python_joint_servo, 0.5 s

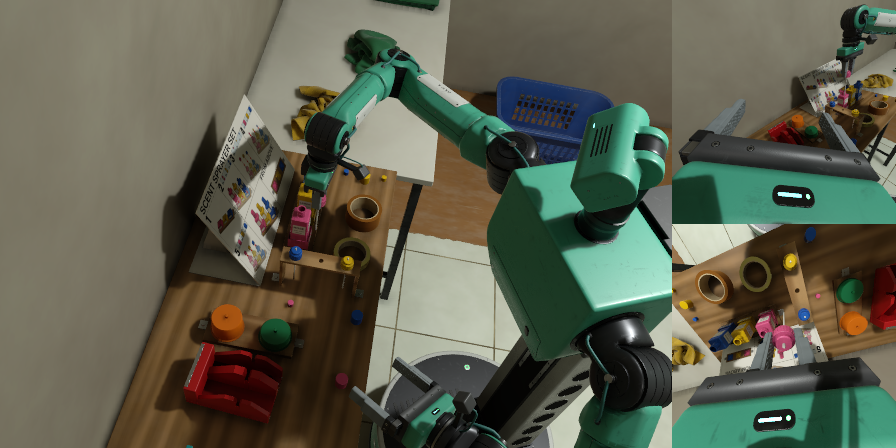R joints 71 71 -60 122 -89 104 -97, 463 -359 301, 0 0 -100, 54 84 0, 30. L joints 25 35 -1 136 -101 63 -29, 496 153 444, 52 -85 -13, -82 -44 -38, 110. Torso joints 720. Camera 766 530 1426, -23 -57 -79, -96 25 9
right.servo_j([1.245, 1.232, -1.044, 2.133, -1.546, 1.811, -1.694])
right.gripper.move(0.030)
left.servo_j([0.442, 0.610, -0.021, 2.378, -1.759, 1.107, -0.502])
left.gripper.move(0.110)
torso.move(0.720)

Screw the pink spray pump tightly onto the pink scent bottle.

right.servo_j([1.210, 1.359, -1.018, 2.007, -1.553, 1.783, -2.273])
right.gripper.move(0.000)
left.servo_j([0.443, 0.610, -0.022, 2.376, -1.760, 1.107, -0.502])
